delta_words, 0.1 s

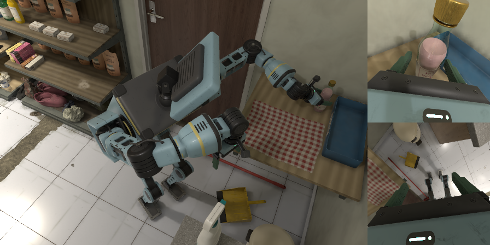R 168 909 593, 0 100 0, -77 0 -64, 110. L 733 1045 1048, 88 42 22, 24 0 -97, 82. Base. Camera 1137, 0 77 64, 100 0 0

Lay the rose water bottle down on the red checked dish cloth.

R right 0 L right 2 tipaway 0 B500500500
